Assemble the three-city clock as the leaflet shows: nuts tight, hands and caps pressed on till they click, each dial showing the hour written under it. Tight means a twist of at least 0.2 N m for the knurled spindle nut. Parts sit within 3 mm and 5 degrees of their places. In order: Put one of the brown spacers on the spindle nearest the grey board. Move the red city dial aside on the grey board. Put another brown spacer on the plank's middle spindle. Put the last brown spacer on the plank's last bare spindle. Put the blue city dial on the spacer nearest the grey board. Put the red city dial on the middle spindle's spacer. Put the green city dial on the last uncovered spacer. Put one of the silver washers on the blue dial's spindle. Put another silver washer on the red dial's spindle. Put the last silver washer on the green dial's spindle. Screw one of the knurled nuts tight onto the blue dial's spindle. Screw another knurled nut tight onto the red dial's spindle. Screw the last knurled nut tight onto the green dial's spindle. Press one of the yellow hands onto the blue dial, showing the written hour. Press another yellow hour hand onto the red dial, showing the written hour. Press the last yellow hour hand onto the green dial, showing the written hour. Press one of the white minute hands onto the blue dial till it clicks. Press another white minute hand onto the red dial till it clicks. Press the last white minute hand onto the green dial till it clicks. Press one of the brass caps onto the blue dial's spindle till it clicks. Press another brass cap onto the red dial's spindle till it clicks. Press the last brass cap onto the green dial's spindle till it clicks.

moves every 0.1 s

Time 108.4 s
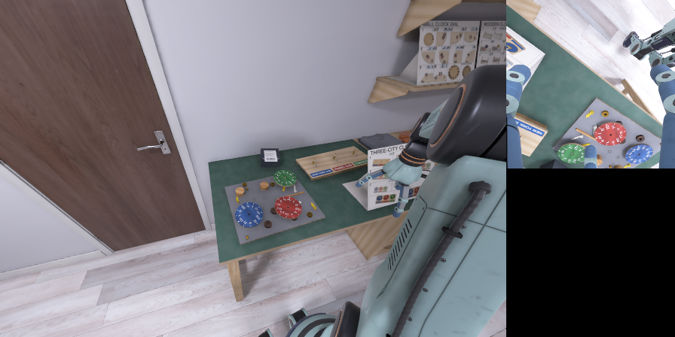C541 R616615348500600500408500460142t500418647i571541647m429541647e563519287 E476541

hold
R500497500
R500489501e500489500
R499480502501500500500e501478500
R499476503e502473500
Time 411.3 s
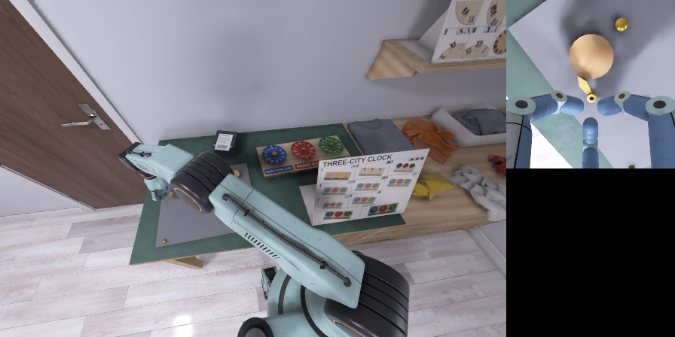C556 R404672335500600500567500426018t500483633i514509632m485508633e474578293 E493556

R500503499
R500507498
R500513498
R500518498
R500518498
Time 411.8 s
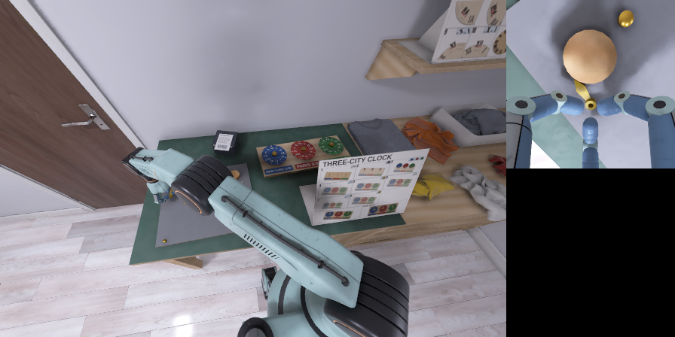C556 R404678334500600500567500426018t500483633i514509632m485508633e473581293 E493556

R500513499
R500507500
hold
hold
Rt500503500i498499500m502499500
Rt500506500i496498500m504498500
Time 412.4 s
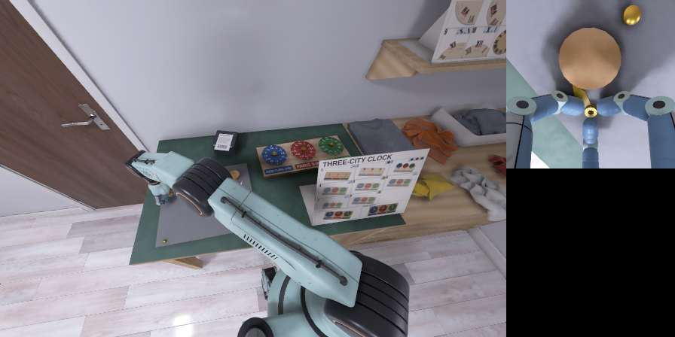C556 R404681334500600500567500426016t500484633i514508632m486508633e473583293 E493556

Ri496497500m504498500
Rt500505500i496497500m504498500
Rt500505500i498499500m504497500
Rt500501498i498499498m503499498
Rt500502497i496498497m504498496
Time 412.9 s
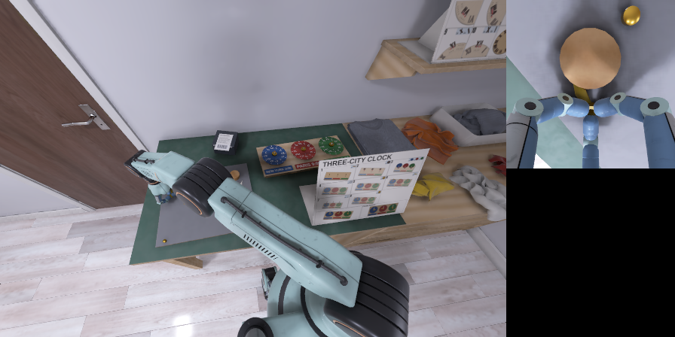C556 R404681334500600500567500426008t500489633i511506632m489507633e473583293 E493556

Rt500501497i497498497m503498496
Rt500501499i498499498m502499498
Ri498499499
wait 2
R500497500
R500491500
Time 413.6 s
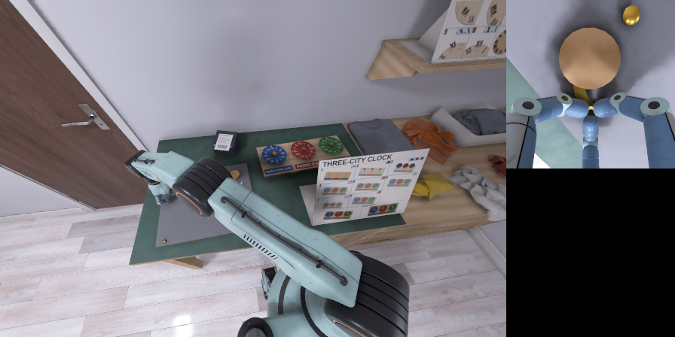C556 R404680334500600500567500426008t500489632i511506632m489506632e473583293 E493556

R503482502500502500500
R508474506500505500500
R520475515500508500500
R533481524499510500500
R539488530499512500500
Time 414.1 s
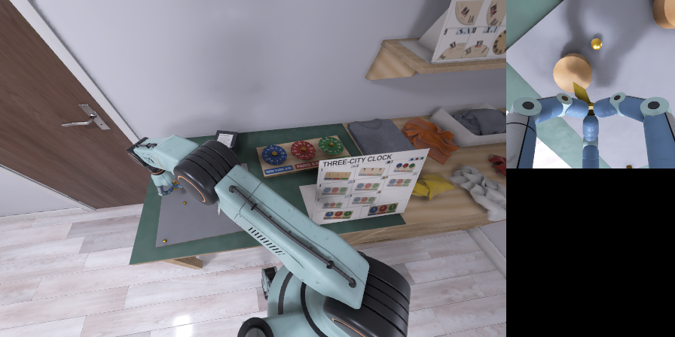C556 R412669340500600500558500419008t500489632i511506632m489506632e479570296 E493556

R541492531500513500500
R542494531500514500500
R543494531500516499500
R542495532500516499500
R541495532500517499500
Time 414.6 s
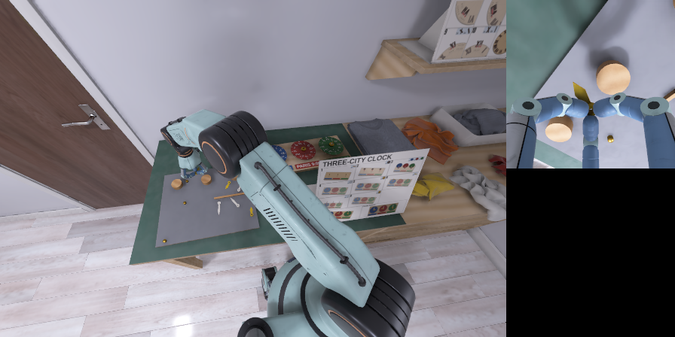C556 R435665357499600500533500406008t500489632i511506632m489506632e491560305 E493556

R542495531500518499500
R542494531500518500500
R543494529500518500500
R545495525500518499500
R547494521501519499500
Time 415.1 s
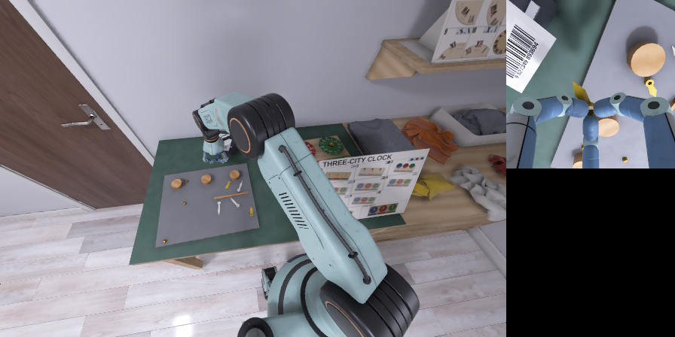C556 R459662373499600500499500400008t500489632i511506632m489506632e504556313 E493556

R549495517500519500500
R550494514500518500500
R552495512500518499500
R551494511500518499500
R551494510500518499500
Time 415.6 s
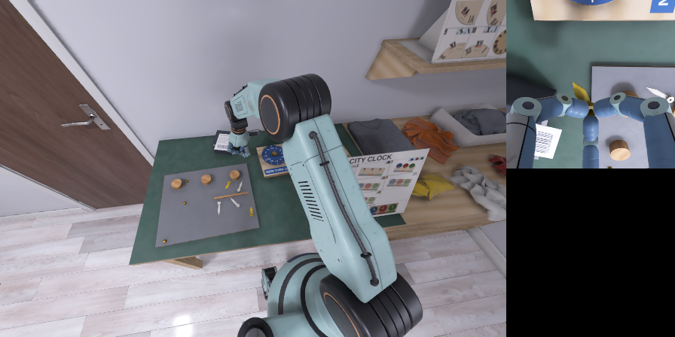C556 R487659381499600500464500407008t500489632i511506632m489506632e519548316 E493556

R552495510500517500500
R551495511500516500500i497499498m501498499
R551495511500515499500
R550494511500515499500
R546497510500514500500
